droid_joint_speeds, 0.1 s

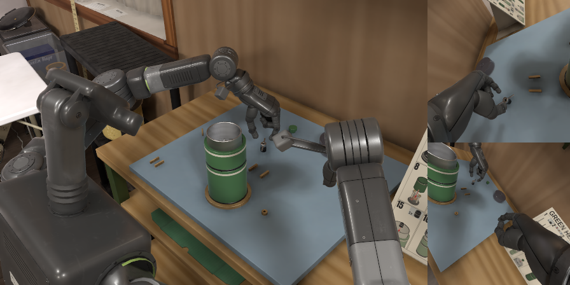R joints 134 70 -83 112 -76 84 -162, 451 -280 184, -1 0 -100, 88 47 -1, 0, tips 33 78 95, 29 110 122, 5 40 64, -10 38 59, -22 37 54. L joints 109 28 -81 76 99 -67 -9, 623 54 72, 0 0 -100, -54 84 0, 15, tips 15 -26 124, 15 -68 125, 6 -43 75, -10 -40 66, -21 -39 60. Torso joints 150. Base. Camera -84 -587 745, 52 62 -59, 74 -67 -6

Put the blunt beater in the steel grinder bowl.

[0.00, 0.00, 0.00, 0.00, 0.00, 0.00, 0.00, 1.00, 0.000, 0.000, 0.000, 0.000, 0.000, 0.000, 0.000, 0.000, 0.000, 0.000, 0.000, 0.000, 0.000, 0.000, 0.000, 0.00, 0.00, 0.00, 0.00, 0.00, 0.00, 0.00, 0.84, 0.000, 0.000, 0.000, 0.000, 0.000, 0.000, 0.000, 0.000, 0.000, 0.000, 0.000, 0.000, 0.000, 0.000, 0.000, 0.000, 0.000, 0.000, 0.00]
